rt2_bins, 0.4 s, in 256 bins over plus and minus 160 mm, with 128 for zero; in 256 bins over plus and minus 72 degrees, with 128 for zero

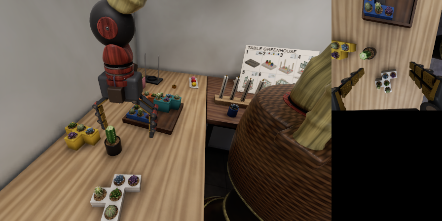R 251 483 148, 1 -1 -100, -51 -86 0, 132. Base. Camera -101 534 464, 74 -36 -57, -41 -91 4

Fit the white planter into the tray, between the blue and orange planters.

0 108 140 121 128 128 167 0 128 128 128
